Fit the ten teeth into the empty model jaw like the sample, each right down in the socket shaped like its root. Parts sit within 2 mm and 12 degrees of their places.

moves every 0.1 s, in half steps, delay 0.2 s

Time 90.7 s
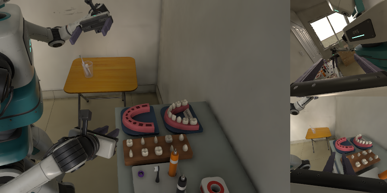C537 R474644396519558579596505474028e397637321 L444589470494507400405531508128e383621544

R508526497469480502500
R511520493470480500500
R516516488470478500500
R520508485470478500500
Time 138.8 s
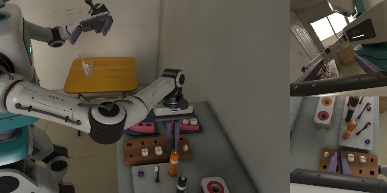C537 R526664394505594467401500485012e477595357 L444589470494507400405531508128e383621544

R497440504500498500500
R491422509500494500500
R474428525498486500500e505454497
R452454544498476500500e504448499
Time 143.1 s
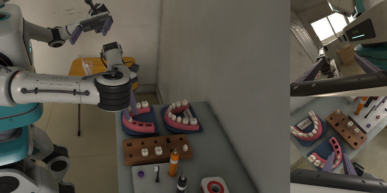C537 R490654429525594477432500427032e481582371 L444589470494507400405531508128e383621544

R582496447498532500500
R584500447498532500500
R582500447500532498500
R582500445500532498500e501494492
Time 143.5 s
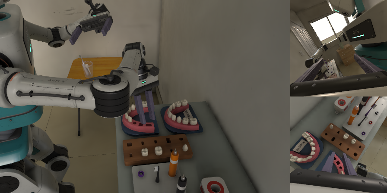C537 R509651416518594470415499447032e480580363 L444589470494507400405531508128e383621544

R582500447500532498500
R582500447498532498500
R576506450498530498500
R569512457500526498500
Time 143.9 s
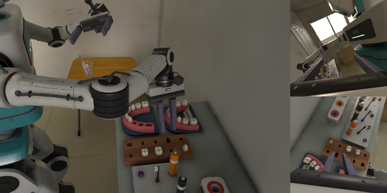C537 R525651405511594467406500467032e480580362 L444589470494507400405531508128e383621544

R553516469500518498500
R528520484498510498500
R511520493498504498500
hold
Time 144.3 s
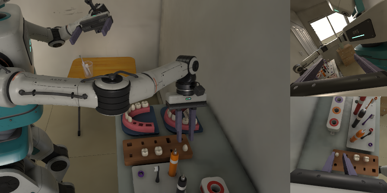C537 R538654396505594465401500485032e480582368 L444589470494507400405531508128e383621544

hold
hold
hold
hold
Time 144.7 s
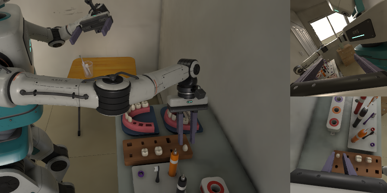C537 R539656395505594465401500485032e480583368 L444589470494507400405531508128e383621544

R502518502
R502536502
R500538502
R500528500
R500516500
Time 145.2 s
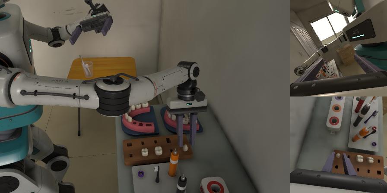C537 R539660396505594465401500485032e480585369 L444589470494507400405531508128e383621544

R500510500
hold
R500502500
hold
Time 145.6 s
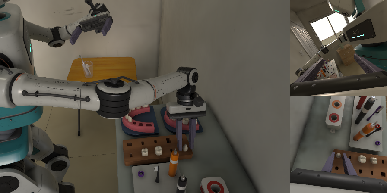C537 R539664396505594465401500485032e480587370 L444589470494507400405531508128e383621544

hold
R500500500500500500468
hold
hold
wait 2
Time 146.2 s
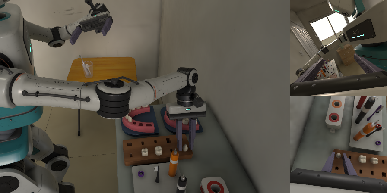C537 R539664396506594465401500485029e480587370 L444589470494507400405531508128e383621544

hold
R500486500
R500462500
R495438503500498500500
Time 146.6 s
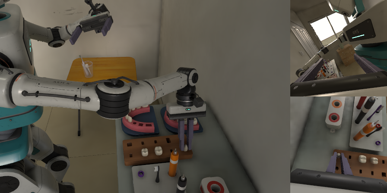C537 R539664396505594465401500485016e480587370 L444589470494507400405531508128e383621544

R486420510500492502500
R467428522500480502500
R440456538500464500500
R425482548500454500500
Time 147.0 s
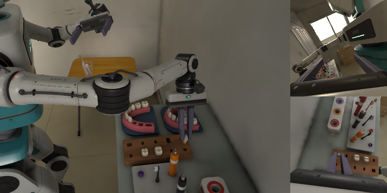C537 R537650397507594466402500480016e480581367 L444589470494507400405531508128e383621544

R420494554500452502500
R418502555499452504500
R418502555500450502500
R418502555500450502500e500490502
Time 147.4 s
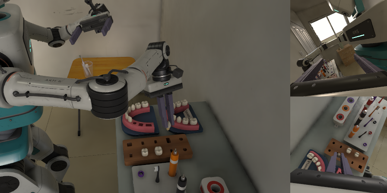C537 R521645408519593470414501448016e479577360 L444589470494507400405531508128e383621544

R416502555500450502500
R420504554500452502500
R429506549502458502500
R444512537502468502500
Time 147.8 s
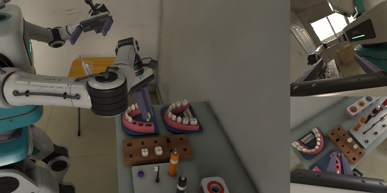C537 R502646420529593479440500420016e479576360 L444589470494507400405531508128e383622544

R466516524500480502500
R484514512500490502500
R494508503
R498502500
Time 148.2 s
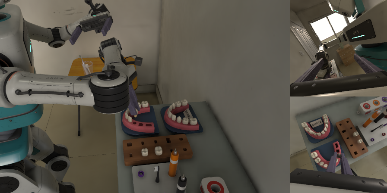C537 R492648428532594485458500409016e480577363 L444589470494507400405531508128e383622544

R500500500500500500500
hold
R502510500
R502530500
R500540500
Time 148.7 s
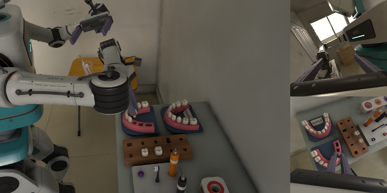C537 R492649428532594486459500409016e480577364 L444589470494507400405531508128e383622544

R500536500
R500528500
R500524500
R500520500
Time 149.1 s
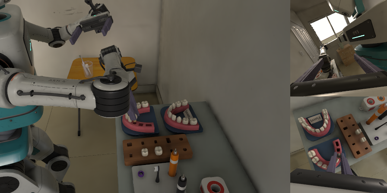C537 R492656428532594486459500409016e480581364 L444589470494507400405531508128e383622544

R500518500
R500514500
hold
hold
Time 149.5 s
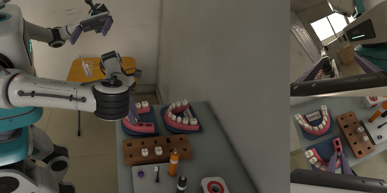C537 R492661428532594486459500409016e480583364 L444589470494507400405531508128e383622544

hold
R500502500500500500521
hold
hold
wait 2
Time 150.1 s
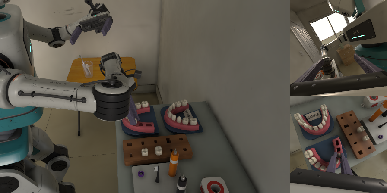C537 R492661428532594486459500409018e480584364 L444589470494507400405531508128e383622544

hold
R500484500
R500460500
R504450488500510500500
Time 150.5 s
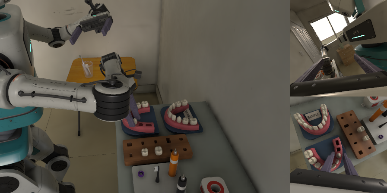C537 R492661428532594485459500409037e480584364 L444589470494507400405531508128e383622544

R509460465500526500500e499478480
R516476446500542502500e498486469
R517490432500550502500e495496463
R518498428500554500500e494502457
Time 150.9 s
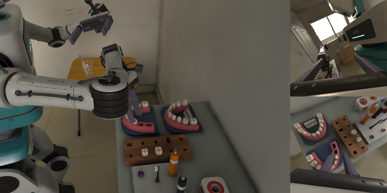C537 R493652423530594482447500415037e480580362 L444589470494507400405531508128e383621544

R518500428500556500500e492502456
R520500426500556502500e490502456
R520500426500556502500e488502458
R517504432500552500500e487500460
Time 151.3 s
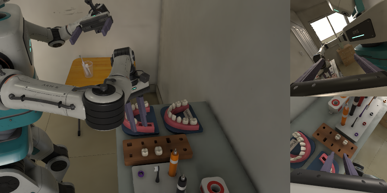C537 R498651405517594471414500448037e477579350 L444589470494507400405531508128e383621544

R514510439500546500500e487504464
R512516455500536500500
R508520473500522500500
R504516488
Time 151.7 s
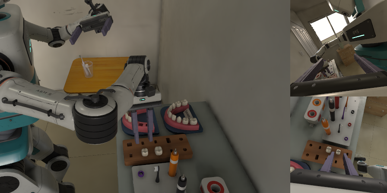C537 R501653393507594468402500479037e475580344 L444589470494507400405531508128e383621544

R501506496500502500500
R500502500
hold
hold
R502518502
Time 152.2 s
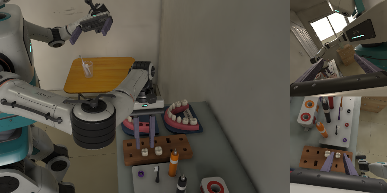C537 R501656390504595468401500485037e474581342 L444589470494507400405531508128e383621544

R502536502
R500536500
R500526500
R500518502
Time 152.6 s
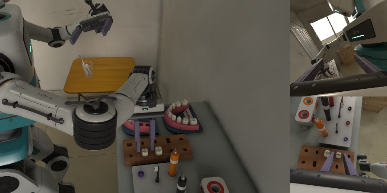C537 R502661390504594467401499485037e474583343 L444589470494507400405531508128e383622544

R500510502
R500504500
hold
hold
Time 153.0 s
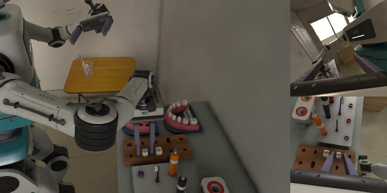C537 R502664391504594467401500485037e474585343 L444589470494507400405531508128e383622544

hold
R500500500500500500463
hold
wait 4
R500486500
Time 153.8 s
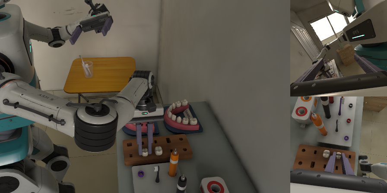C537 R502664390505594467401500485021e474585343 L444589470494507400405531508128e383622544

R500458500
R499436506500496498500
R498426514500486500500
R496434528500472500500
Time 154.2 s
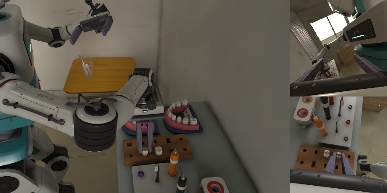C537 R502660390505595468401500485021e474583342 L444589470494507400405531508128e383622544

R496458546498456500500
R494480556498446500500
R494492558500442500500e510490530
R494498558502442500500e507488523
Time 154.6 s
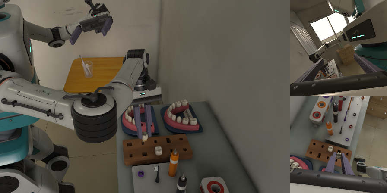C537 R501647397512594469406500465021e475578345 L444589470494507400405531508128e383622544

R494502558502442500500
R494502558500442500500
R494500560500442500500
R492502557502444500500
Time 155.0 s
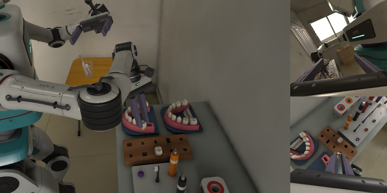C537 R500646411525594478435500424021e478576352 L444590470494507400405531508128e383622544

R493506553502448500500
R496512542500458500500
R496516528500472500500
R498512514502486500500
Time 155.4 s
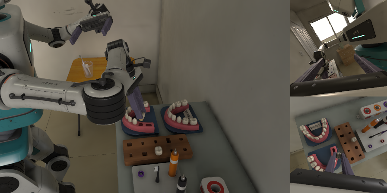C537 R498646422531594489467500406021e478577355 L444589470494507400405531508128e383622544

R499504504
hold
R500500500500500500500
hold
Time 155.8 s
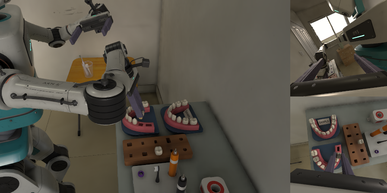C537 R498649426532594494480500402021e479578356 L444589470494507400405531508128e383622544

R500512500
R500532500
R502540500
R502536500
R500530500
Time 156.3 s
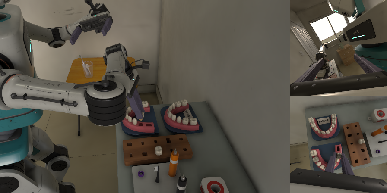C537 R498652426532594494480500402021e479579356 L444589470494507400405531508128e383622544

R498524500e500506502
R500518500e500502502
R500518500e500506500
R500514500e500508500
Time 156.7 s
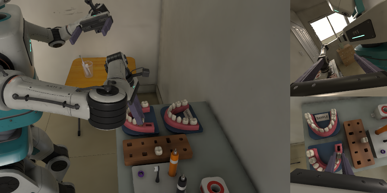C537 R498659426532594494480500402021e479582356 L444589470494507400405531508128e383621544

Re500502500
hold
hold
hold
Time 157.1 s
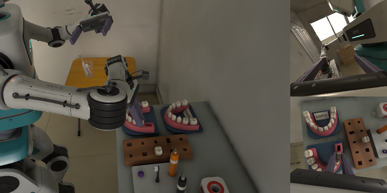C537 R498661426532594494480500402021e479583357 L444589470494507400405531508128e383621544

R500504500500500500519
hold
hold
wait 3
R500484500
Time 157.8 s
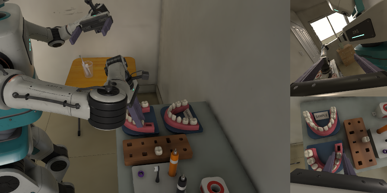C537 R498661426532594493480500402040e479583357 L444589470494507400405531508128e383621544

R500460500
R505450491500510500500
R512460473500526500500
R520476458498542500500
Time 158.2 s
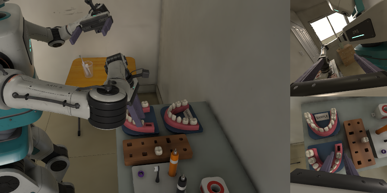C537 R498658426533594494480500402040e479582356 L444589470494507400405531508128e383621544

R525488451498552500500
R525496447500554500500
R526500445500556500500e498498486
R526500445498556500500e497498490
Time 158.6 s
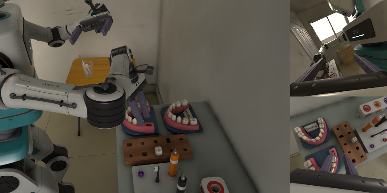C537 R502651418529594484453500412040e478580354 L444589470494507400405531508128e383621544

R525498447498556500500e499500492
R525500449500556500500e497502490
R525502447498556500500e497502490
R523506449498552500500
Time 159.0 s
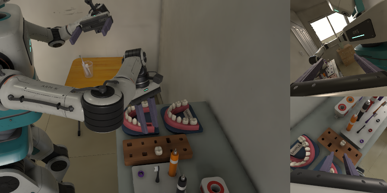C537 R507651406520594473421500439040e477580351 L444589470494507400405531508128e383621544

R520512454498546500500
R517516466500534498500
R511518479500520498500
R505514491500510500500
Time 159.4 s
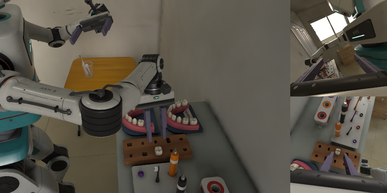C537 R513653394507594467402500478040e477581348 L444589470494507400405531508128e383622544

R502508498
hold
hold
hold
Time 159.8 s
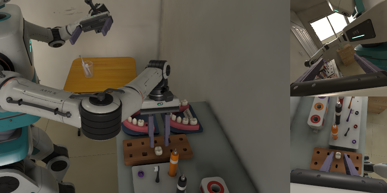C537 R514655392505594467401500485040e477582348 L444589470494507400405531508128e383622544

R500518502
R500536502
R500538500
R500528500
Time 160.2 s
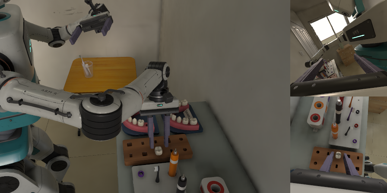C537 R514658392505594467401500485040e477583349 L444589470494507400405531508128e383622544

R500516500
R500510500
hold
hold
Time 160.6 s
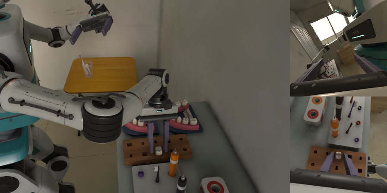C537 R514663392505594467401500485040e477586349 L444589470494507400405531508128e383622544

hold
R500500500500500500460
hold
hold
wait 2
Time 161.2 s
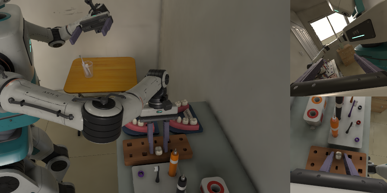C537 R514664392505594467401500485036e477586349 L444589470494507400405531508128e383622544

hold
R500486500
R500460500
R499438504500496500500
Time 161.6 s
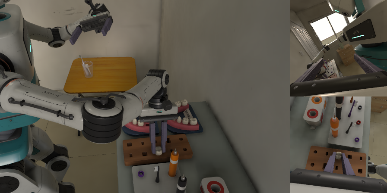C537 R514664392505594466401500485024e477586349 L444589470494507400405531508128e383622544

R498426512500488500500
R495436522498472500500
R491458535498456500500
R490478543500446500500
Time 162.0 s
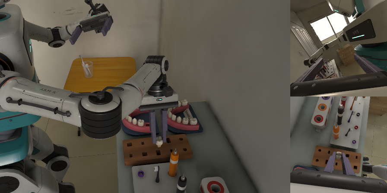C537 R513649395509594467403500474024e477580349 L444589470494507400405531508128e383622544

R490490545500444500500e501488504
R488496547500444500500e501486506
R488500547500444500500
R488500545500442502500
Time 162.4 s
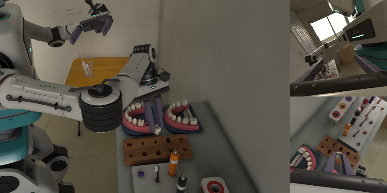C537 R511645403520594472419500441024e477578350 L444589470494507400405531508128e383621544

R490498545502442502500
R488502545502444500500
R488504547502444500500
R490504545500446500500
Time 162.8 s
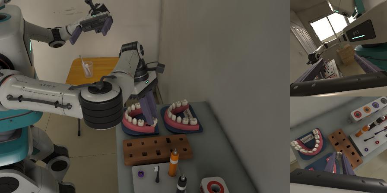C537 R509645414530594483452500412024e477576351 L444589470494507400405531508128e383622544

R490506541500450500500
R491510533502458500500
R495514522502472500500
R496512512500486500500
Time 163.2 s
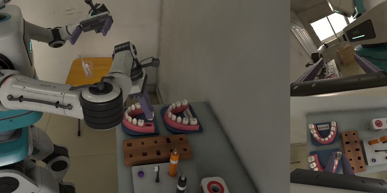C537 R507647423534594496490500401024e477577351 L444589470494507400405531508128e383622544

R497506506500494500500
hold
hold
R500520498
